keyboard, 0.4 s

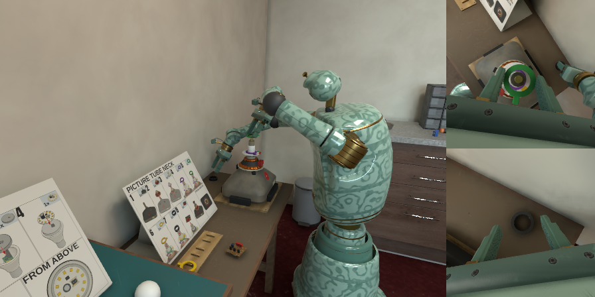R -43 598 1521, -48 87 -15, -30 0 95, 66. L 141 350 1348, -48 86 -19, -37 -1 93, 51. Base. Camera 665, 0 30 95, 100 0 0

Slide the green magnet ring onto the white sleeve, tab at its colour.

L> a1 f30 s1 x10
